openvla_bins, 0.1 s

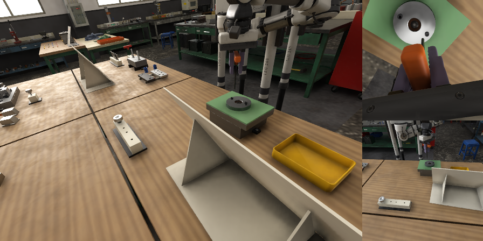R 191 -177 609, 12 82 55, -98 2 19, 17. Base. Camera 429, -11 -82 -56

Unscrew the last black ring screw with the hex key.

127 127 129 132 153 144 1 128 128 128
